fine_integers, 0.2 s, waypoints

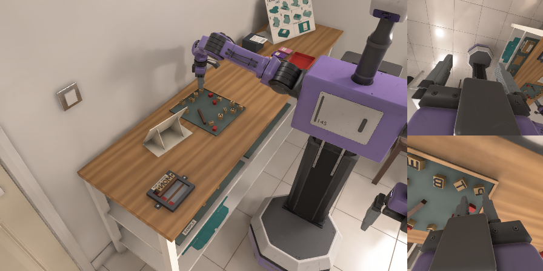R -101 -748 71, 1 1 -100, -89 -45 -1, 32. L 572 190 470, 0 0 -100, 0 -100 0, 94. Base. Camera 1018 36 1033, -58 -40 -71, -57 82 0
-10115,-74778,7129,-26644,16365,-11,3201,57224,19041,46983,-31411,1,-7,9400,0,0,0

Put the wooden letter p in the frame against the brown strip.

-11020,-75096,5934,-26709,16623,5,3201,57338,19176,46840,-31410,6,-7,9400,78,1,4
